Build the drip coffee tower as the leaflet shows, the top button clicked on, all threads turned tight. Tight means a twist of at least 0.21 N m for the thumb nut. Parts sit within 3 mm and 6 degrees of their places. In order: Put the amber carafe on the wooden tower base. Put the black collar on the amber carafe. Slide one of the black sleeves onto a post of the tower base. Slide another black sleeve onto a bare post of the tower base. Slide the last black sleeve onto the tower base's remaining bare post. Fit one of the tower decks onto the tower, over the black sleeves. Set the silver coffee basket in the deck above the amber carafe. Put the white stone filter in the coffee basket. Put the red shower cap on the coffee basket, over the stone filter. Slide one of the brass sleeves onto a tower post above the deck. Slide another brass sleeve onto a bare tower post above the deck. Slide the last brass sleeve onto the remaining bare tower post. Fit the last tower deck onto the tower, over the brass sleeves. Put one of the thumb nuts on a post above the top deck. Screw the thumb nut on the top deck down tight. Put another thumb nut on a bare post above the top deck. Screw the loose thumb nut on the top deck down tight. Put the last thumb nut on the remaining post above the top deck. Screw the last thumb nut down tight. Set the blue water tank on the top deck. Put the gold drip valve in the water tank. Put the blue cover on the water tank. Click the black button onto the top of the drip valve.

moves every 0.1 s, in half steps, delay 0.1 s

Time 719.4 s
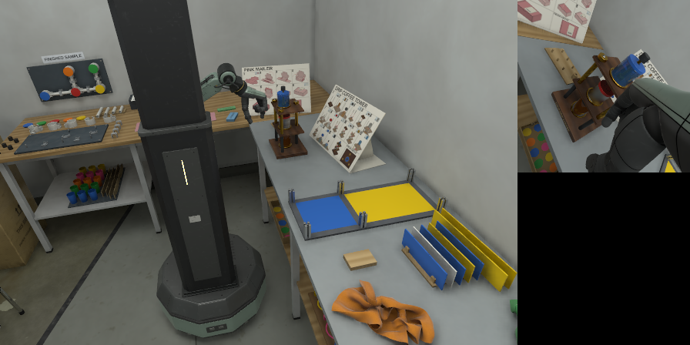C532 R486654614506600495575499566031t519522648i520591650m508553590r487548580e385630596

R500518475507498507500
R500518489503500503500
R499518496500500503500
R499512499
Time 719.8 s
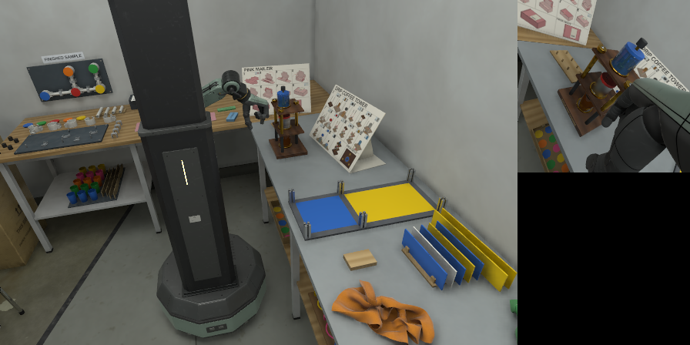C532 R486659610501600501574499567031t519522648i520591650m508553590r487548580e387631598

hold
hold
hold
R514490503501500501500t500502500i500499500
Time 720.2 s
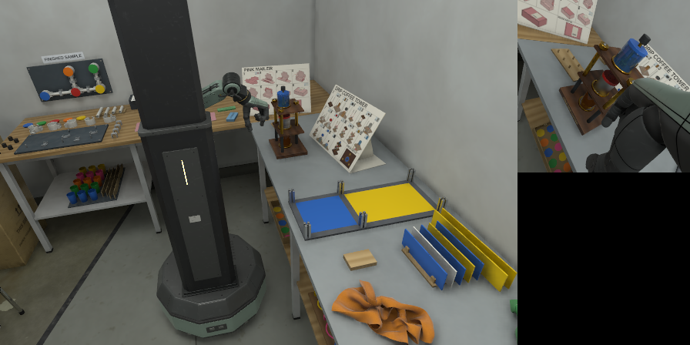C532 R486660610500600500574500567031t519522648i519591650m508553590r487548580e387631598

R531480506503502503500t500505500i500496500
R554468508506504503500t500506500i500495500
R574456511508504506500i500495500
R588452514511504508500t500504500i500495500
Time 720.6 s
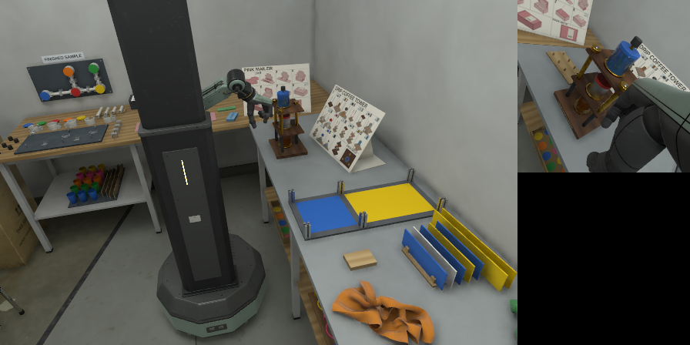C532 R494654611498600504575499566024t519527648i520587650m508552590r487548580e401632595

R596454517513504507500t500503500i500495500
R602466517513506507500t500503500i500495500
R605478517516508510500t500503500i501494500
R608490517517508511500t500504500i501494500
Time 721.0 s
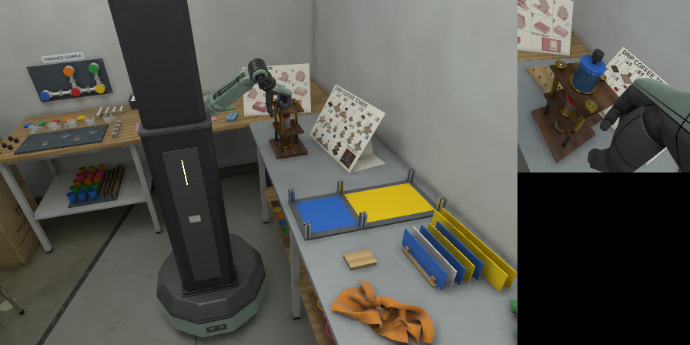C532 R516646615492599513578498563018t520530649i520582650m508552590r487548580e428630592

R609500515517508511500t500504500i501494500
R606510515517508511500t500504500i500495500
R600516515518510513500t500504500i500495500
R589522513518510513500t500504500i500495500
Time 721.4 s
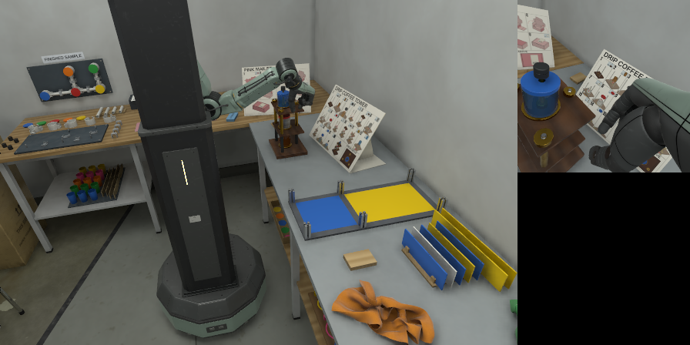C532 R539646619482595526581499558010t520535649i521575650m508553590r487548580e450623590

R576528508518512513500t500504500i501494500
R566532507518512516500t500504500
R554536506517512517500t499504500
R541540504518512518500t500504500i500499500
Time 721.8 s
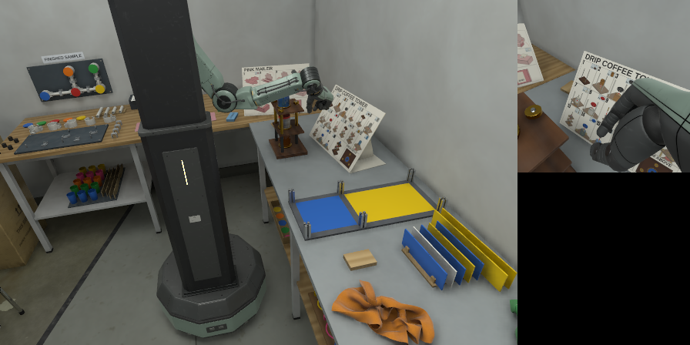C532 R555651622472587541585502552002t520539649i522568650m508553590r487548580e464614588

R525548500520512520500t500504500
R507554496520514523500t501507498i501492497m500500498r500500498
R484558490518516527500t500501500i500500499m500500499r500500499
R459556487517514528500t499500500i500502500
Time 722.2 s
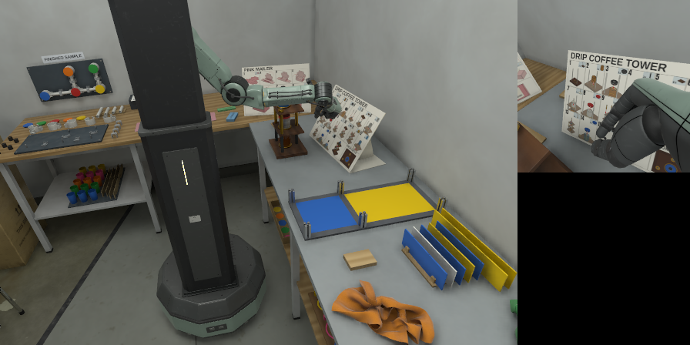C532 R559661623462574556588511545000t520546648i522564649m508553589r487548579e470609585

R439548485516512527500t499499501m500500501r500500501
R429536483513512524500
R439528487510508518500
R460524492506504511500
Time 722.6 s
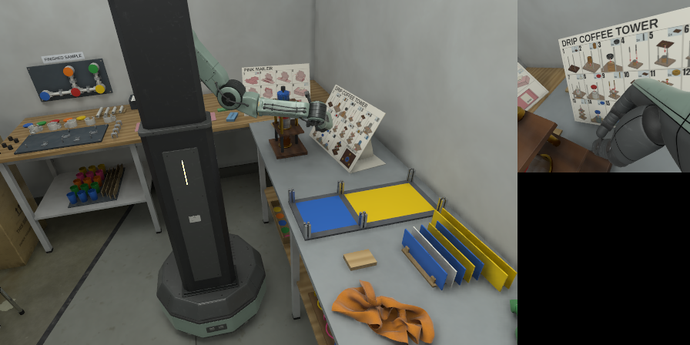C532 R546670620455559567589523539000t519544649i522568650m508553590r487548580e461615583

R482520496503502506500
R493520499
R497516500
R500506500
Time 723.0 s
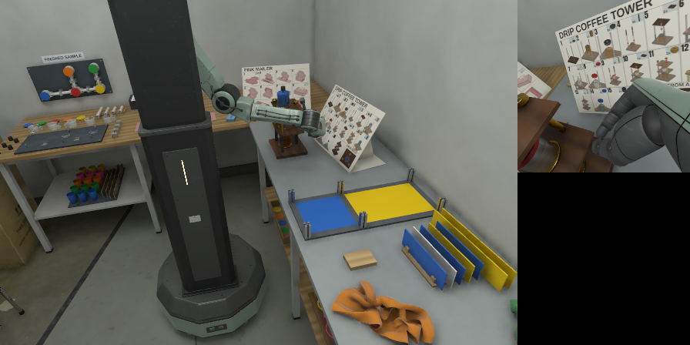C532 R542674620454555569589526538000t519545649i522568650m508553590r487548580e460616583

hold
hold
hold
R492500511
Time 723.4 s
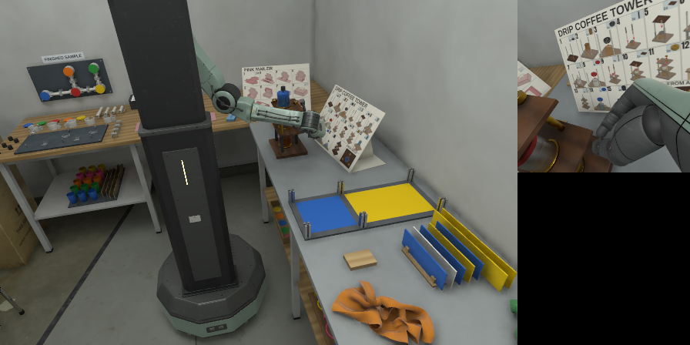C532 R542675620454556569589526538000t519545649i522568650m508553590r487548580e460616583

R483500525
R476500535
R473500538
R472500540
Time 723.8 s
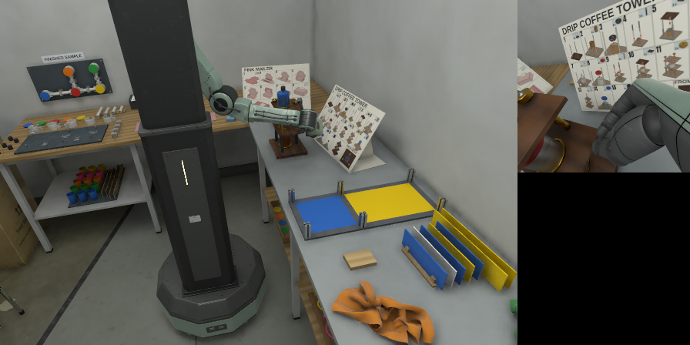C532 R538675625454556569589526538000t519545649i522568650m508553590r487548580e454620586

R472500540501500501500
R473500538
R475500537
R479500530
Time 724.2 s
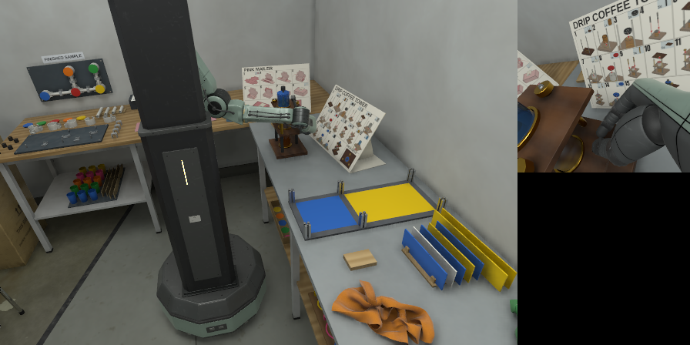C532 R532675634454556569589526538000t519545649i522568650m508553590r487548580e447624590

R486500520
R490500513
R494500508
R496500507
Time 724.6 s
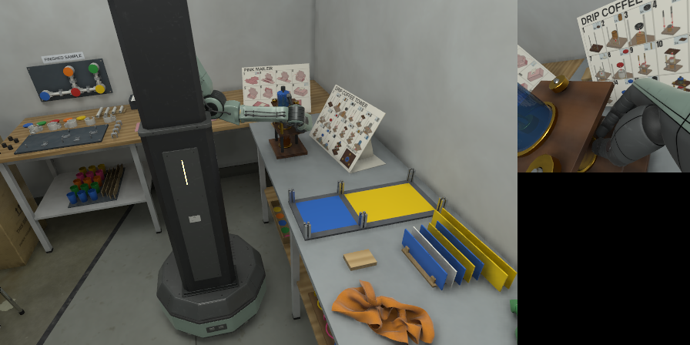C532 R529675638454555569589526538000t519545649i522568650m508553590r487548580e444625591

R497500506
hold
hold
hold
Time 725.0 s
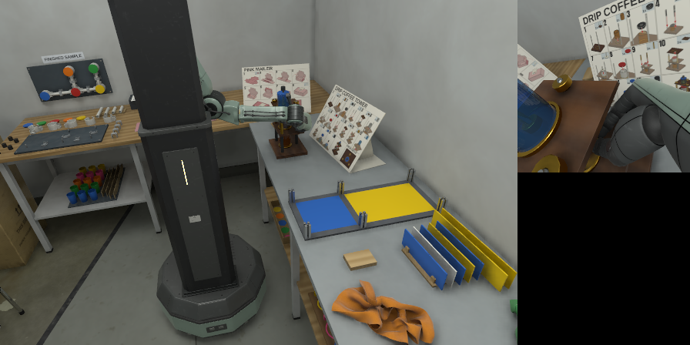C532 R529675639454555569589526538000t519545649i522568650m508553590r487548580e444625592

R499500501
R497500503
R497500503
R497500503
hold
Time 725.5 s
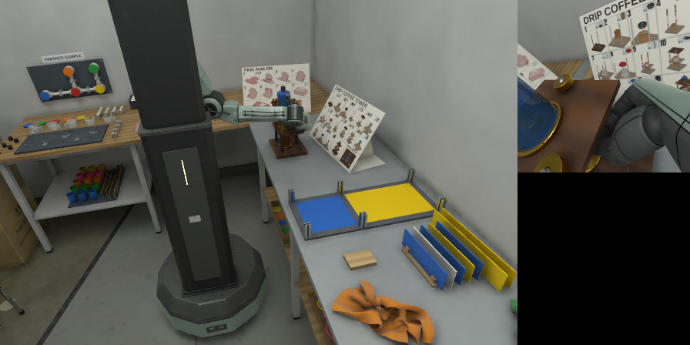C532 R528675640454555569589526538000t519545649i522568650m508553590r487548580e443625592

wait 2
R500500503
Rt501500500
hold
R499500501
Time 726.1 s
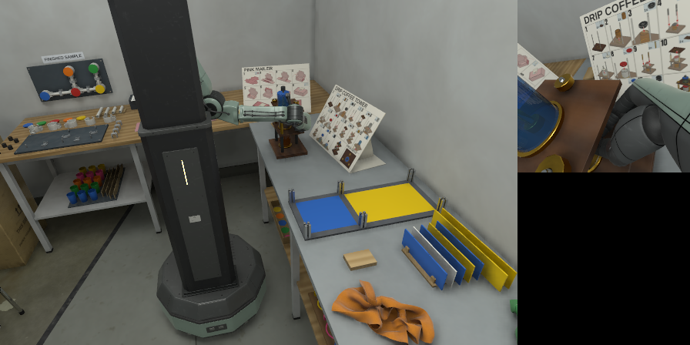C532 R528675640454555569589526538000t519545649i522568650m508553590r487548580e443625592

hold
hold
R503498492
R510498482
R517500472
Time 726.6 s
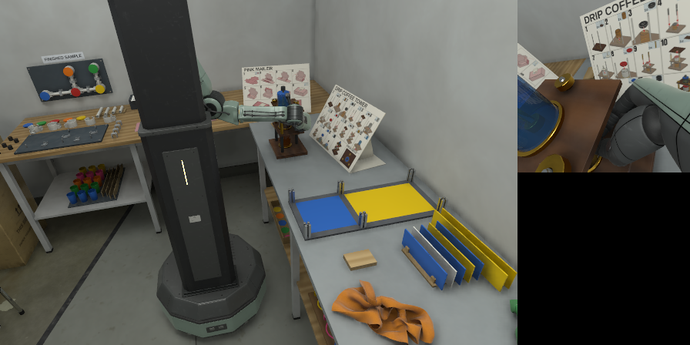C532 R528674639454555569589526538000t520545649i522568650m508553590r487548580e444625591

R524500465
R530498459
R530500456
R528500455
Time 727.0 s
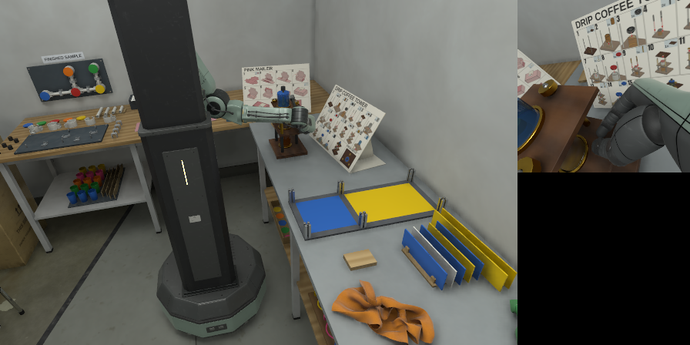C532 R534675631454555570589526538000t520545649i522568650m508553590r487548580e451622588

R530498456t499497500i499503500
R531498458499500499500t500494500i499506500
R535498465t500491500i499509500
R549494482497502494500t500489500i499511500
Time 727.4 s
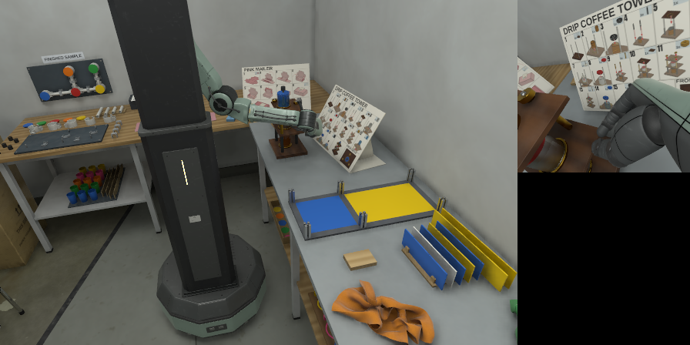C532 R541674621454555569589526538002t520541649i521572650m508553590r487548580e460616583

R566488498496504487500t500488500i499511500
R583484507493504482500t500488500i499511500
R596480511491506477500t500489500i499510500
R600478510489508475500
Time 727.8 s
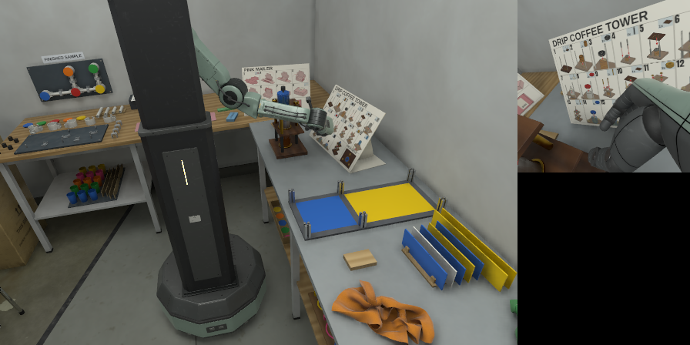C532 R557672621461562569592518536023t520527649i520585650m508553590r487548580e473606582

R596478506486508472500
R581476501483510469500
R559478497480510469500
R528484494482510473500
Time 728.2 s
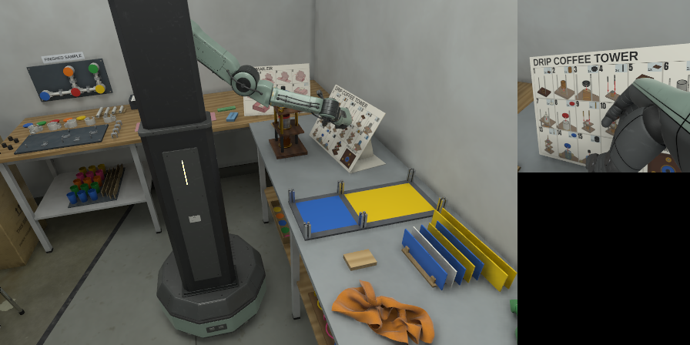C532 R577668621479575563596502529031t519522649i520590650m508553590r487548580e479601585

R504486490483508477500
R489490489483508480500
R475492486483508480500
R460494486483506483500
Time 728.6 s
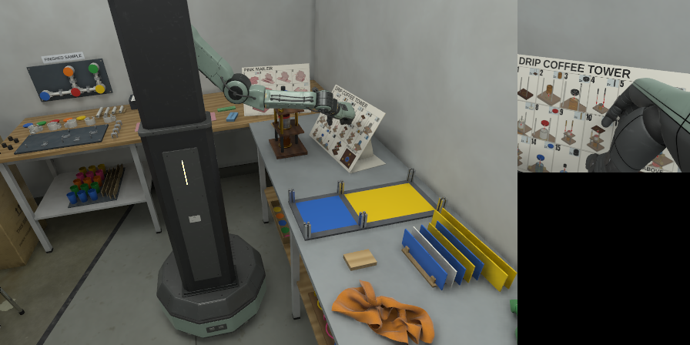C532 R579665619496585553596489524031t519522649i520590650m508553590r487548580e466613588

R453494487484504484500
R443496486484504487500
R429498483483506489500
R419500482483506489500
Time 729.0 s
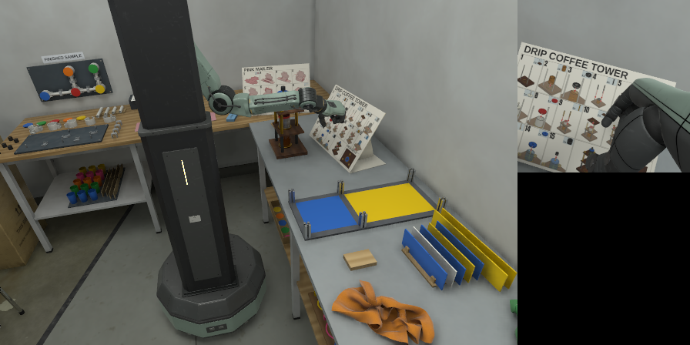C532 R568664615509591541596481522031t519522649i520590650m508553590r487548580e447624590

R405500482482504490500
R395502480480504492500
R391504482482504493500
R390504483483504494500
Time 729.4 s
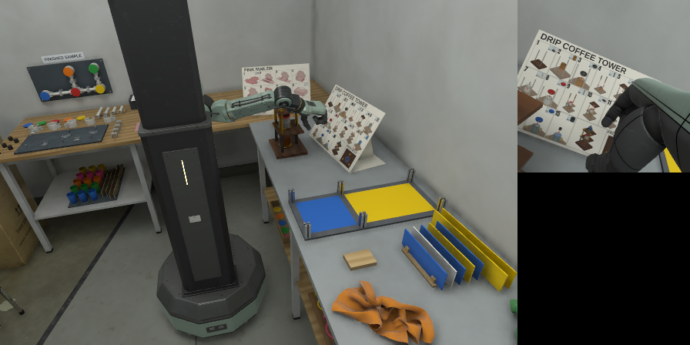C532 R547664610518595527595476521031t519522649i520590650m508553590r487548580e422631593

R391504485484504496500
R391506485484504496500
R391508485486504497500
R395508486487502499500
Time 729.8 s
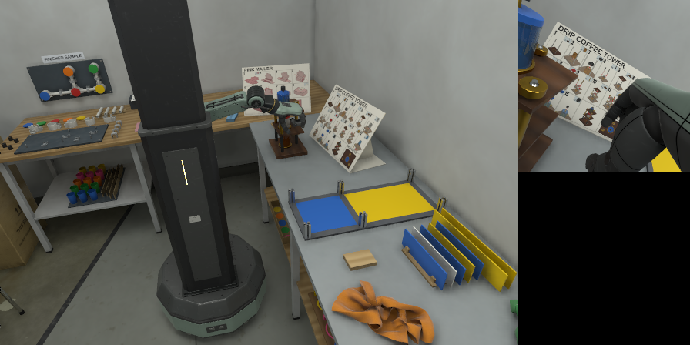C532 R524664606524596515594474520031t519522649i520590650m508553590r487548580e396632596

R408506487487502499500
R426508492490502499500
R452514494494502500500
R475518497
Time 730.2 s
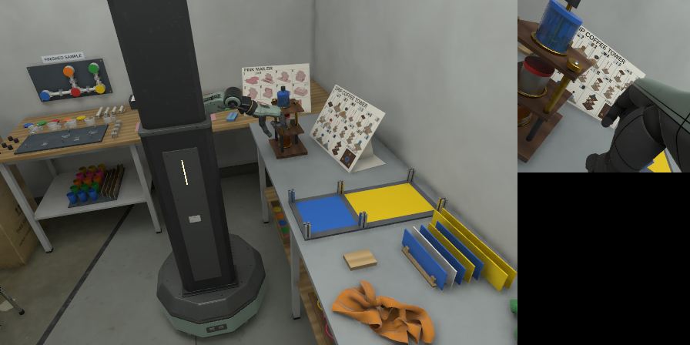C532 R506666603526596507594473520031t519522649i520590650m508553590r487548580e378628598

R490518499499500501500
R497518500
R500510500
hold
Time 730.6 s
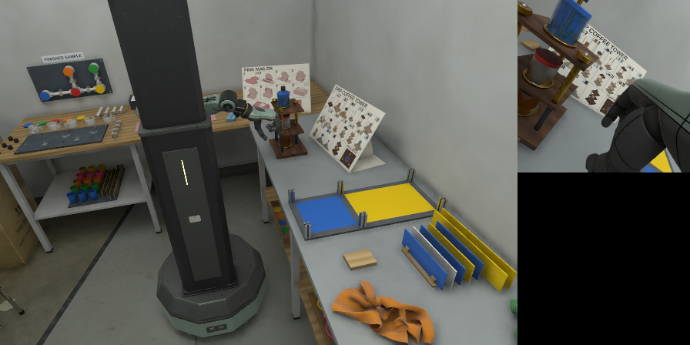C532 R503669603525597506594474520031t519522649i520590650m508553590r487548580e376628598

R500500500
hold
hold
hold
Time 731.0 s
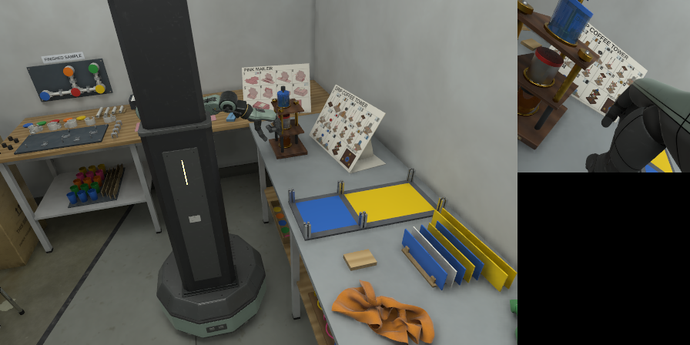C532 R503669603525597506594474520031t519522649i520590650m508553590r487548580e376628598

hold
hold
hold
hold
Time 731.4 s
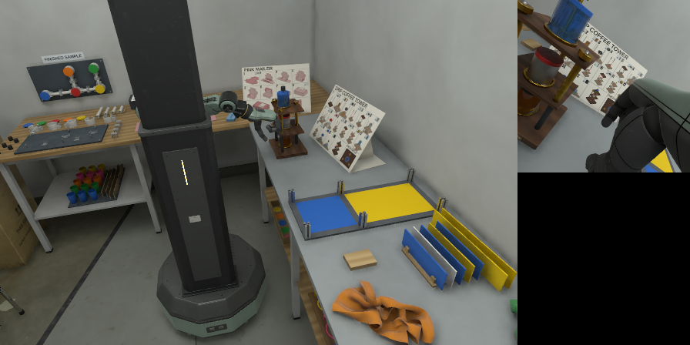C532 R503669603525597506594474520031t519522649i520590650m508553590r487548580e376628598

done
